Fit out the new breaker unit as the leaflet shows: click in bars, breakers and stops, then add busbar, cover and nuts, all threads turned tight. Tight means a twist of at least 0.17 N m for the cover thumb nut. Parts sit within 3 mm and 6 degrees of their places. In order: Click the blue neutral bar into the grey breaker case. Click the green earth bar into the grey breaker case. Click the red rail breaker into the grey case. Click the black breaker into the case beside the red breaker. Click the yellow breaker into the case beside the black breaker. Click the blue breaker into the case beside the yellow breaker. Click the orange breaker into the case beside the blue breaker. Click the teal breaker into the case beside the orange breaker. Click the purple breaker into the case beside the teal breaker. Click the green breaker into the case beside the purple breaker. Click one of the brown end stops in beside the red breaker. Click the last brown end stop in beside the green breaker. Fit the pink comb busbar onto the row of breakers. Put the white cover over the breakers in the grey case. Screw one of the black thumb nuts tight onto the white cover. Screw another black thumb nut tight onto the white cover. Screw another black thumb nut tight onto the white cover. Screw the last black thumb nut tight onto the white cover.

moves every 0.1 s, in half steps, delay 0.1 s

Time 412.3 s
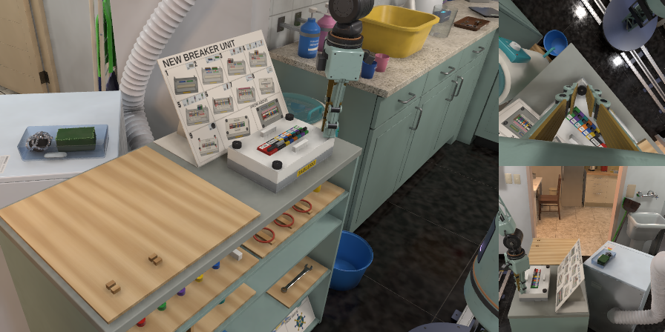C533 R563646526500600500486500401023e606456494

R500500500500540500500
R500500500500524500510
R500500500500510500500
hold
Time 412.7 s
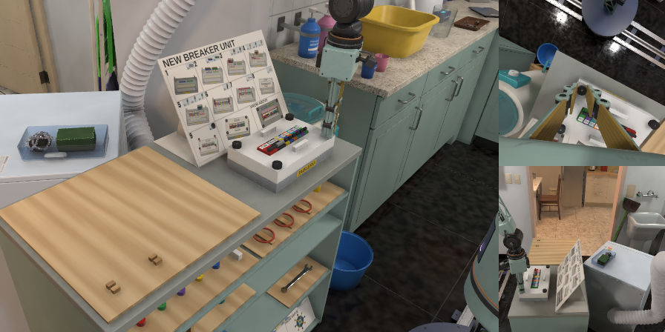C533 R563646526500600500461500408023e606456494

hold
hold
hold
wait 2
R500500500500466500500
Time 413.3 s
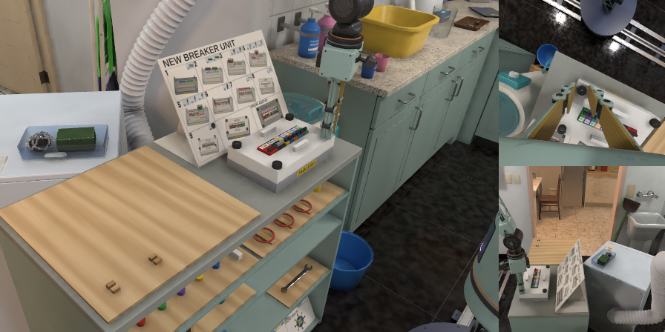C533 R563646526500600500461500408034e606456494

R502500501500432500500
R500500500500422500500
R500500500500420500500
R500500500500420500500
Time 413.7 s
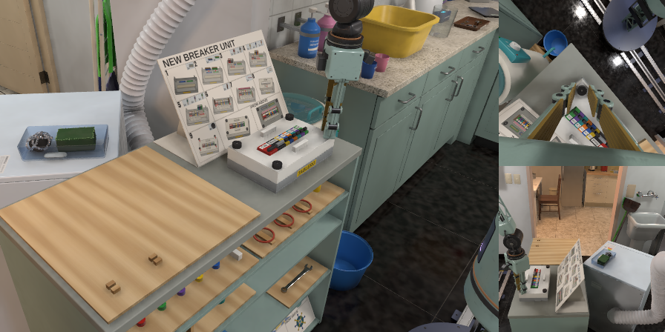C533 R563646526500600500516500401034e606456494

R500500500500422500500
R500500500500422500500
R500500500500420500500
R500500500500420500500
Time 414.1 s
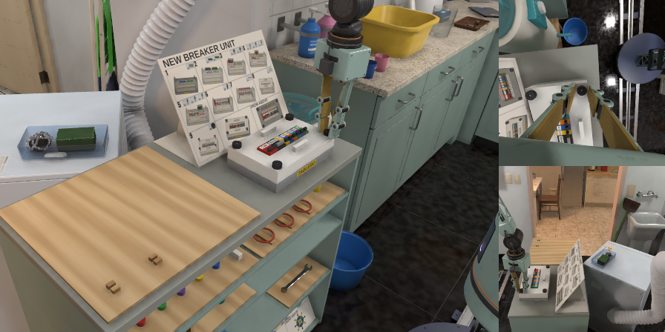C533 R563646526500600500564500423034e606456494

R500500500500422500500
R500500500500422500500
R500500500500422500500
R500500500500420500500
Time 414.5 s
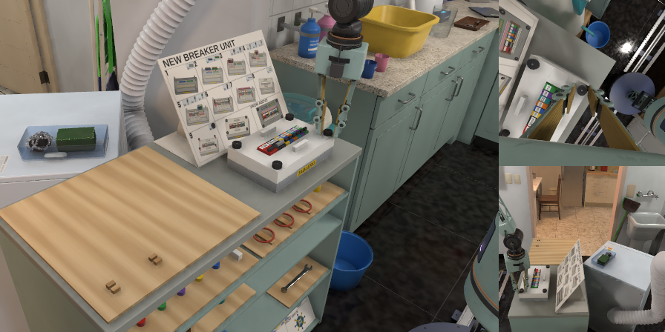C533 R563646526500600500598500481034e606456494

R500500500502420501500
R500500500502422501500
R500500500500422500500
R500500500500422500500
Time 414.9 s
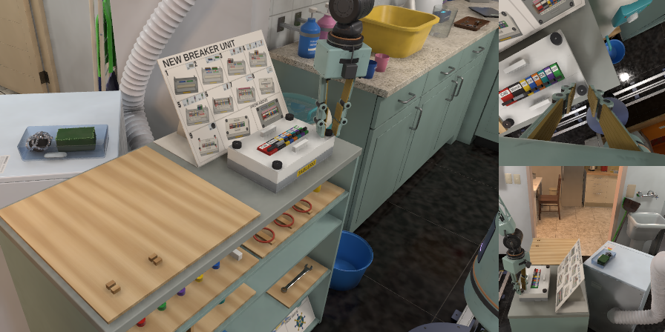C533 R563646526500600500591500541034e606456494

R500500500500422500500
R500498500500420500500
R500500500500420500500
R500500500500422500500
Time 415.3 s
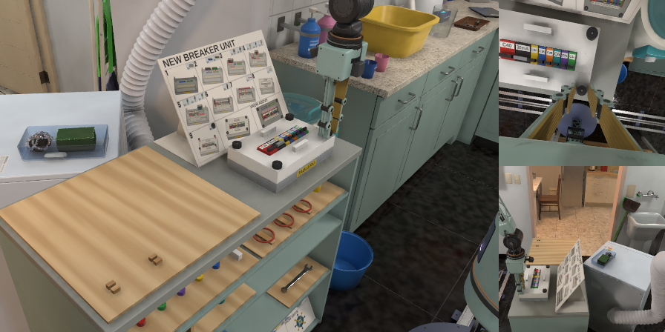C533 R563646526500600500550500586034e606456494

R500500500500422500500
R500500500500422500500
R500500500500420500500
R500500500500420500500
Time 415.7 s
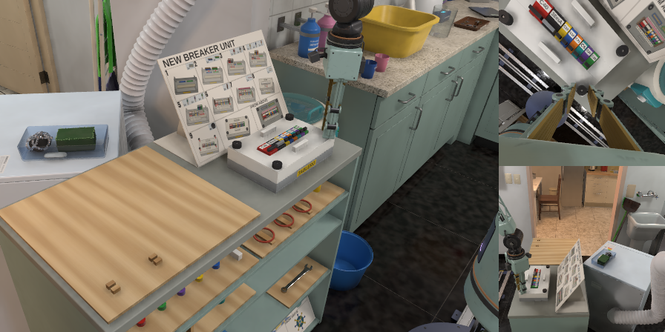C533 R563646526500600500492500600034e606456494

R500500500502422501500
R500500500502422501500
R500500500500422500500
R500500500500420500500
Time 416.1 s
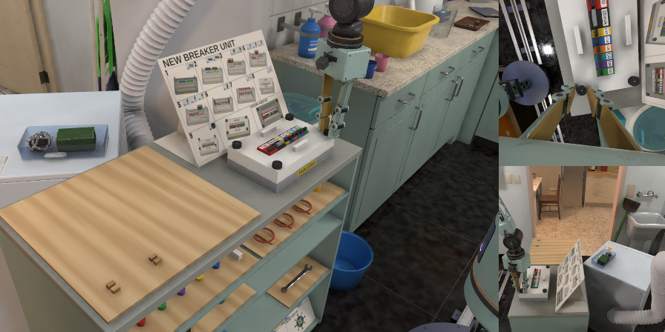C533 R563646526500600500436500577034e606456494

R500500500500420500500
R500500500500422500500
R500500500500422500500
R502500501500422500500
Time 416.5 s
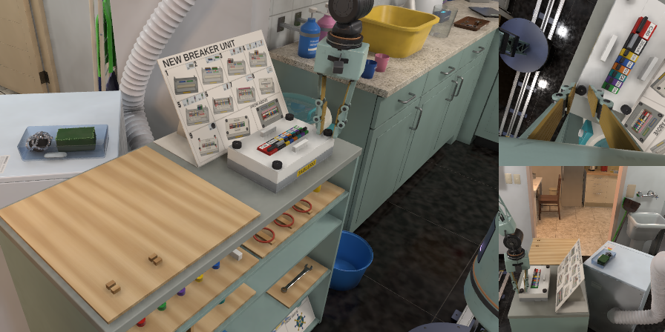C533 R563646526500600500403500526034e606456494

R500500500500422500500
R500500500500420500500
R500500500502424501500
R500500500502432501500
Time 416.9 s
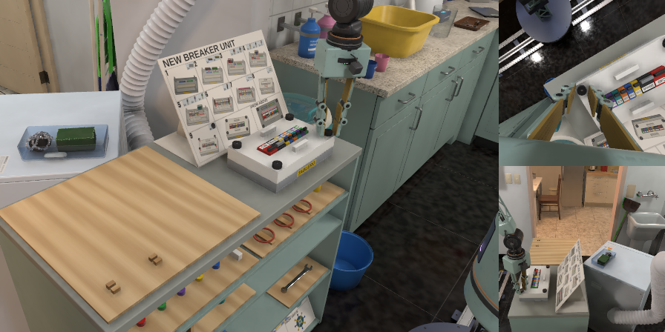C533 R563646526500600500406500467034e606456494

R500500500500444500500
R500500500500462500500
R500500500500478500479
R500500500500490500500
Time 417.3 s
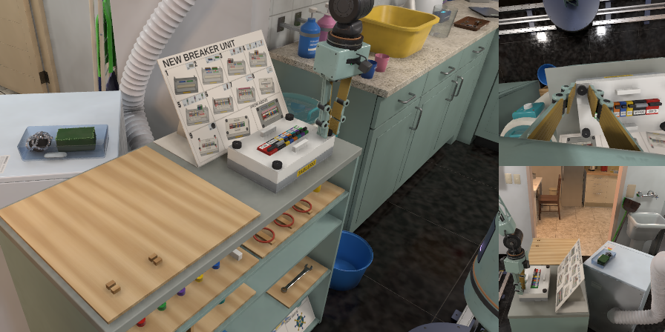C533 R564646526500600500421500438034e606456494

hold
hold
hold
hold
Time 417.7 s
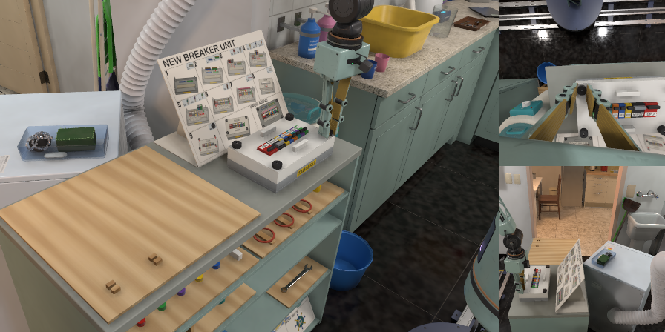C533 R563646526500600500422500438023e606456494

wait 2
R500500500500534500500
R500500500500568500500
R500500500500578500500
R500500500500578500500
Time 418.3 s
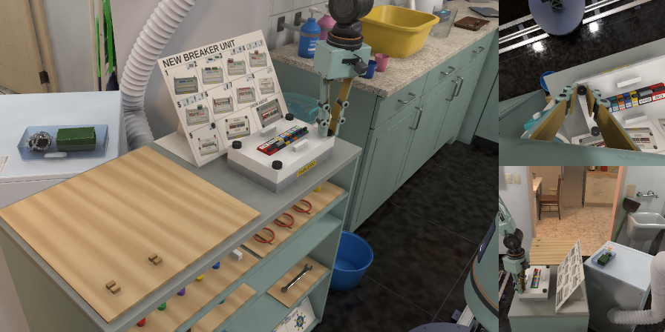C533 R563646526500600500404500474023e606456494

R500500500500580500500
R500500500500580500500
R500500500500580500500
R500500500500578500500
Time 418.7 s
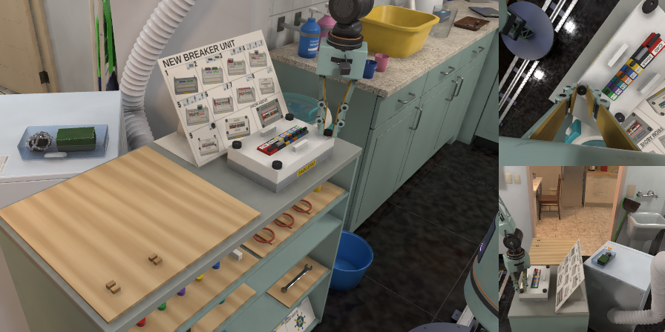C533 R564646526500600501406500535023e606456494

R500500500498578499500
R500500500498580499500
R500500500500580500500
R500500500500578500500
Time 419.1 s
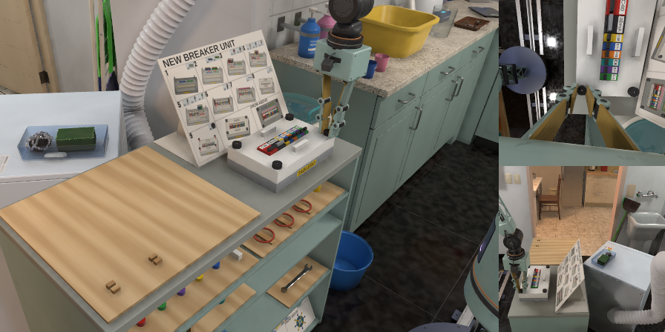C533 R564646526500600500443500582023e605456494

R500500500500578500500
R500500500499580502500
R500500500500580500500
R500500500500578500500
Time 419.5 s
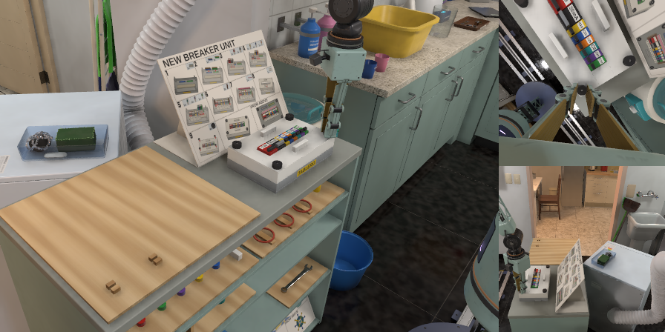C533 R564646526500600500501500600023e605456494

R500500500500578500500
R500500500499580502500
R500500500500578500500
R499500502500578500500
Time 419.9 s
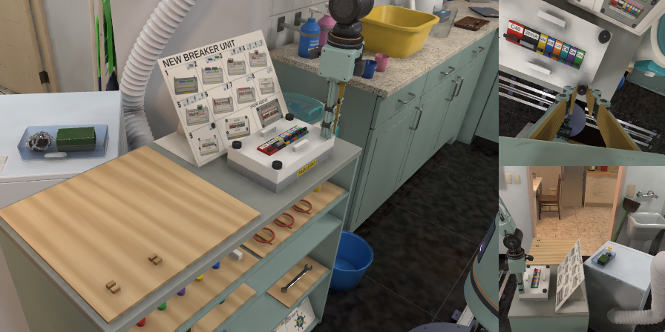C533 R564646526500600500558500582023e605456494

R499500502500580500500
R499500502500580500500
R499500502500578500500
R499500502500578500500
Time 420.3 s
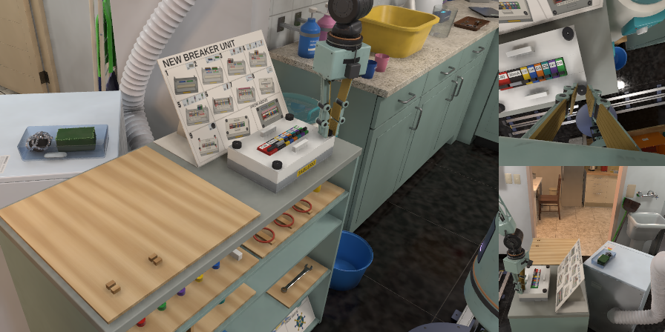C533 R563646526500600500594500533023e605456494

R499500502500580500500
R499500502500580500500
R499500502502578501500
R499500502502578501500
